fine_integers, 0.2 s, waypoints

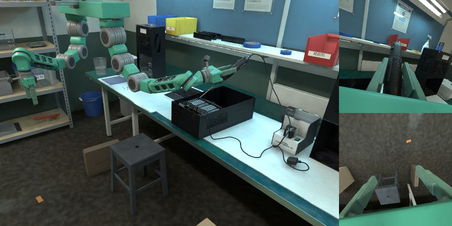R 470 77 899, 0 0 -100, 0 -100 0, 104. L -238 926 1128, -87 45 19, 46 89 -1, 36. Base. Camera 799 1557 1454, -62 -65 -44, -72 69 1
47044,7704,89872,31409,0,5,10400,-23831,92648,112801,-3343,-13515,-3901,3633,0,0,0

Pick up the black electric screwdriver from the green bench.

47035,7741,89878,31416,1,3,10400,-21949,93565,112407,-4159,-14288,-4388,61,-7,0,0
